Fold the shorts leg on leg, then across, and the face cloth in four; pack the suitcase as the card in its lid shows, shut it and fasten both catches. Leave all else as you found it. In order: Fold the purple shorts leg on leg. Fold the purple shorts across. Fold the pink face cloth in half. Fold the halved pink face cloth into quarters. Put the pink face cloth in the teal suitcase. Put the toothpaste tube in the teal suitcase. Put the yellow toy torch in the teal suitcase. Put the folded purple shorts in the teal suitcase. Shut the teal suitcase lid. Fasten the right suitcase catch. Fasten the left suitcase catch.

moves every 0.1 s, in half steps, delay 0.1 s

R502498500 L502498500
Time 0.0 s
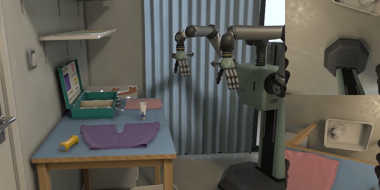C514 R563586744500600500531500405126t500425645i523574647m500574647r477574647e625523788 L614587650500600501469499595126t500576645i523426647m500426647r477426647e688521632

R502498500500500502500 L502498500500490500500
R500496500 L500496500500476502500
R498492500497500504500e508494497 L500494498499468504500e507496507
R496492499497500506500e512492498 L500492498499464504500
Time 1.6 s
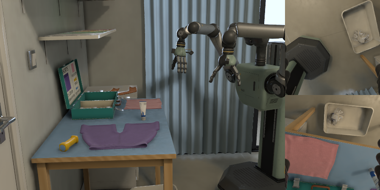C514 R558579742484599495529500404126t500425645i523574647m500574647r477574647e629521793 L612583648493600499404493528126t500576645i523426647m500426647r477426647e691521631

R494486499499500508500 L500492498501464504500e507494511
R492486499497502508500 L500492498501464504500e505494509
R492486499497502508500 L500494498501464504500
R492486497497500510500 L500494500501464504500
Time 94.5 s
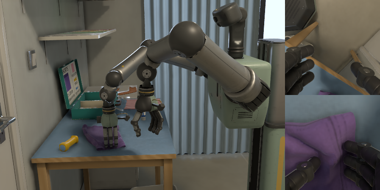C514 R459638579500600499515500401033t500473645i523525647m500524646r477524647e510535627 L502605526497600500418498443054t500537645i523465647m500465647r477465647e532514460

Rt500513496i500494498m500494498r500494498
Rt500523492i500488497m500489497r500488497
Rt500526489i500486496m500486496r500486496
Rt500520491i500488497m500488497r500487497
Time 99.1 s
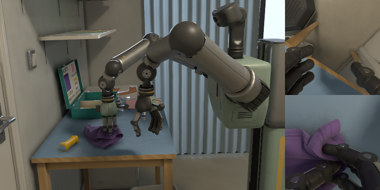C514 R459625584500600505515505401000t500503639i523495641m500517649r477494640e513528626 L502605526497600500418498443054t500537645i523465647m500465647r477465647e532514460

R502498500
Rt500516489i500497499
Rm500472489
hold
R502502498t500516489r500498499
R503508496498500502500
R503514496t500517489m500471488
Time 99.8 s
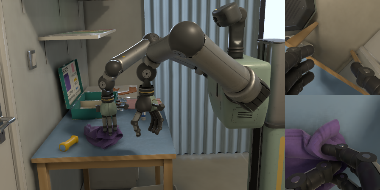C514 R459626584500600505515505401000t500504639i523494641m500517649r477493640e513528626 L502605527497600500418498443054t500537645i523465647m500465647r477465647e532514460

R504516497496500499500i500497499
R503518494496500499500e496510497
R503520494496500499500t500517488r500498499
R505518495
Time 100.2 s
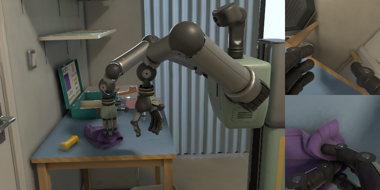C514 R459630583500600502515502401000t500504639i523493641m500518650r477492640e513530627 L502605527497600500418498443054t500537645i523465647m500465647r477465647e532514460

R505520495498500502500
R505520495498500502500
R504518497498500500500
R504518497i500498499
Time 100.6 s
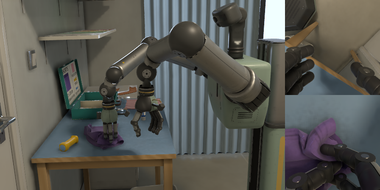C514 R460634581500600501515501401000t500505639i523493640m500518650r477491639e512532627 L502605526497600500418498443054t500537645i523465647m500465647r477465647e532514460

R504518497
Rt500512492i500501500m500473489r500502501
Rt500498500i500509503m500482493r500510504
R502504500t500486505i500516505m500490496r500517506
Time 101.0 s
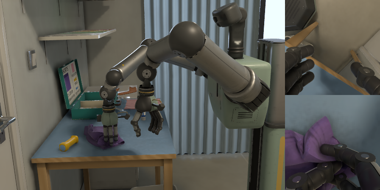C514 R460637581500600500515500401000t500505639i523493641m500518650r477492640e511534627 L502605526497600500418498443054t500537645i523465647m500465647r477465647e532514460

Rt500484506i500516506m500492497r500517506
Rt500484506i500514505m500492497r500515505
Rt500487504i500510503m500492497r500511503
Rt500488502i500510502m500496497r500511502
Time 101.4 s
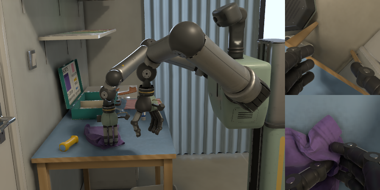C514 R460637580500600500515500401004t500491644i523508646m500513648r477508646e511535627 L502605526497600500418498443054t500537645i523465647m500465647r477465647e532514460

Rt500490502r500509502
Rt500493501i500506501
R502500500t500494500i500505500m500502499r500505500
Ri500504500m500503500r500499499
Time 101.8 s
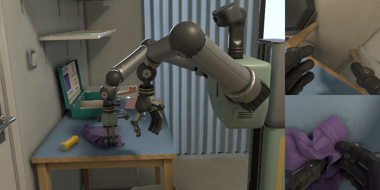C514 R460637580500600500515500401011t500481646i523517647m500510645r477518648e511535627 L502605526497600500418498443054t500537645i523465647m500465647r477465647e532514460

Ri500504500m500505500
Rt500497499i500504500m500505501
Rt500497499i500504499m500506501r500500499
R502500500m500505501
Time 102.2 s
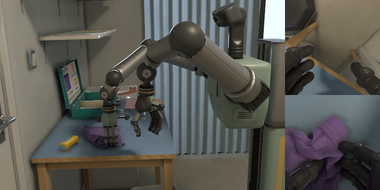C514 R460638580500600500515500401020t500477645i523521647m500515645r477517647e511535627 L502605526497600500418498443054t500537645i523465647m500465647r477465647e532514460

Rt500496500i500504500m500505501r500503500
Ri500501500r500503500
Rt500496500m500504500r500505500
Rt500496500
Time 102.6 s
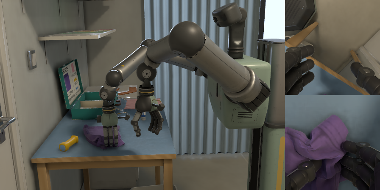C514 R460638580500600500515500401027t500475645i523524646m500520646r477519646e511535627 L502605526497600500418498443054t500537645i523465647m500465647r477465647e532514460

R502500500t500496500i500501500m500504500r500504500
Rt500496500i500502500m500504500r500503500
Rt500496500r500503500
Rt500495500i500503500m500504500r500504500
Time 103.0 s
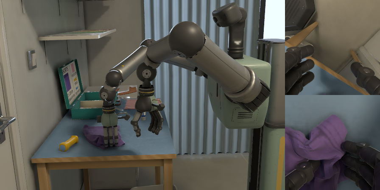C514 R460638580500600500515500401034t500472645i523524646m500524646r477524646e511535627 L502605526497600500418498443054t500537645i523465647m500465647r477465647e532514460

Ri500503500
R502500500t500494500i500504500m500504500r500504500
hold
Rt500493500i500504500m500504500r500504500
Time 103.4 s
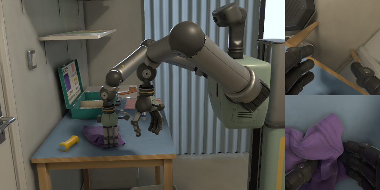C514 R460638580500600500515500401042t500468644i523527647m500528646r477528646e511535627 L502605526497600500418498443054t500537645i523465647m500465647r477465647e532514460

R502498500
R502494500
R502488502t500498501
R502482502
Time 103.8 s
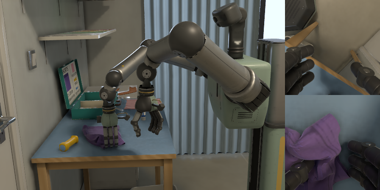C514 R460638580500600500515500401050t500463644i523531647m500531646r477531646e511535626 L502605526497600500418498443054t500537645i523465647m500465647r477465647e532514460

R502478502t500501501
R502478502t500503500
R500482502t500504500
R499486506
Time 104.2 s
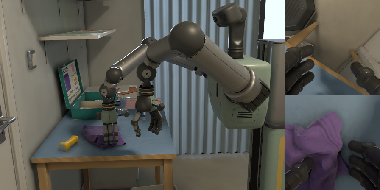C514 R460634580500600500515500401050t500463645i523531647m500532646r477531646e512533627 L502605526497600500418498443054t500537645i523465647m500465647r477465647e532514460

R496486514
R491486521
R489484525
R488482527
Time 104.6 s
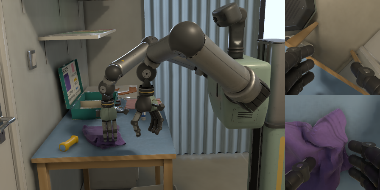C514 R458631583500600500515500401048t500466645i523531647m500532646r477531646e512531628 L502605526497600500418498443054t500537645i523465647m500465647r477465647e532514460

R491482525
R491484523
R493488519e497508508
R496492514
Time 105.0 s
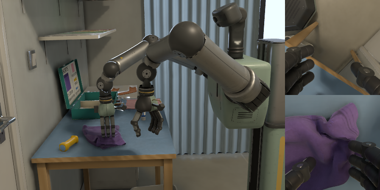C514 R456628588500600500515500401048t500466645i523531647m500532646r477531646e513530630 L502605527497600500418498443054t500537645i523465647m500465647r477465647e532514460

hold
hold
hold
hold
R499498508i500501500m500501500r500501500
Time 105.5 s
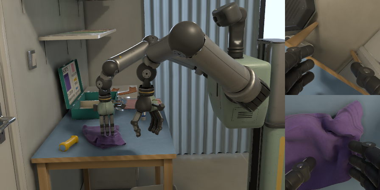C514 R455627589500600500515500401048t500466645i523531647m500532646r477531646e513531632 L502605526497600500418498443054t500537645i523465647m500465647r477465647e532514460

R496498518t500499500i500502500m500502500r500502500
R493498525
R492498527i500502500
R492498529t500499500m500501500r500501500
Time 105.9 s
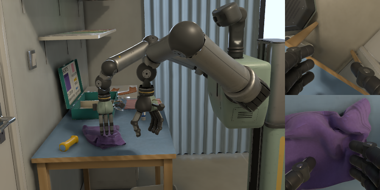C514 R453627593500600500515500401049t500466645i523533646m500533646r477533646e513531633 L502605527497600500418498443054t500537645i523465647m500465647r477465647e532514460

R490498529t500498500i500502500m500501500r500502500
R490498531m500501500
R490500533m500502500
R489506535t500498500i500501500r500501500
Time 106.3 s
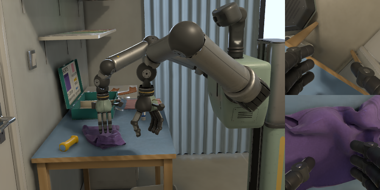C514 R451627600500600500515500401052t500464645i523534646m500534646r477534646e514531635 L502605527497600500418498443054t500537645i523465647m500465647r477465647e532514460

R488512533i500501500r500501500e494526513
R490516527i500502500m500502500r500502500
R493520519t500498500
R499522510i500502500
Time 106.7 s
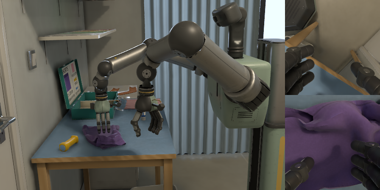C514 R448631607500600500515500401055t500463645i523536646m500536646r477536646e513535639 L502605527497600500418498443054t500537645i523465647m500465647r477465647e532514460

R501522504m500501500r500501500
R504522503t500498500m500502500r500502500
R504520503i500501500
R502512500t500499500
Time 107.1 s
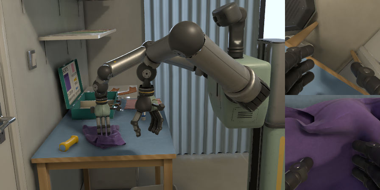C514 R448635607500600500515500401058t500461645i523537646m500537646r477537646e512538639 L502605527497600500418498443054t500537645i523465647m500465647r477465647e532514460

hold
hold
hold
R502502500
R502504500
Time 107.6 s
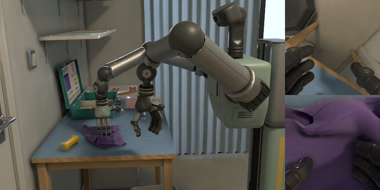C514 R448636607500600500515500401059t500461645i523537646m500538646r477538646e512539639 L502605527497600500418498443054t500537645i523465647m500465647r477465647e532514460

R502504500
hold
hold
hold
R504502501
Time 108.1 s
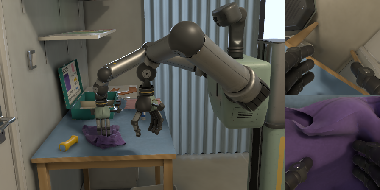C514 R448637607500600500515500401059t500461645i523537646m500538646r477538646e512539639 L502605527497600500418498443054t500537645i523465647m500465647r477465647e532514460

R504504501
hold
R502500500
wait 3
Rr500500501
R502500500i500501501
hold
hold
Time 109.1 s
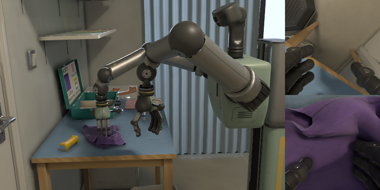C514 R448638607500600500515500401059t500461645i523537647m500538646r477538647e511540639 L502605527497600500418498443054t500537645i523465647m500465647r477465647e532514460

R502504500t500499500i500501500
R502506500
R504506501
R504506501500500500500
Rm500500501
hold
Rr500500499
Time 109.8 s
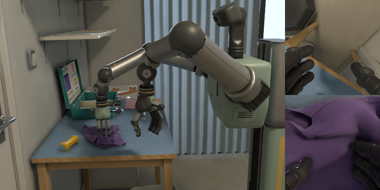C514 R448638607500600500515500401059t500461645i523537647m500538647r477537647e512540640 L502605527497600500418498443054t500537645i523465647m500465647r477465647e532514460

R505506495i500502500
R507506491
R510506485500502500500r500501500
R513504482
R513504482i500503500r500502501
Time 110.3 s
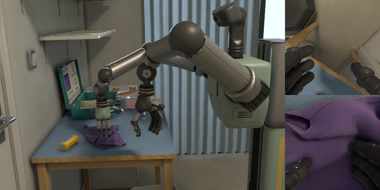C514 R449638606500600500514500401059t500459645i523537646m500537647r477537646e511540640 L502605527497600500418498443054t500537645i523465647m500465647r477465647e532514460

R513506480m500502500
R513506478500502500500t500502500r500502501
R513504478
R513504478500502498500m500502500
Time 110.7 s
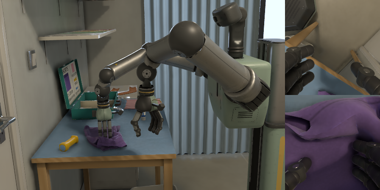C514 R451638601499600499513499401060t500459645i523538646m500537647r477537647e511540639 L502605527497600500418498443054t500537645i523465647m500465647r477465647e532514460

R515506476t500502499
R516504474500502500500i500502501
R515504476502502500500t500502499
R513504476502502500500t500502500i500502501
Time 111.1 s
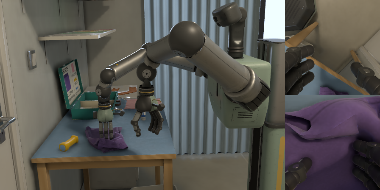C514 R453638597500600499512499401060t500460644i523538646m500538646r477538647e511540638 L502605527497600500418498443054t500537645i523465647m500465647r477465647e532514460

R513506476500502500500
R513506478500502498500
R513504480500502498500
R513504482r500502500
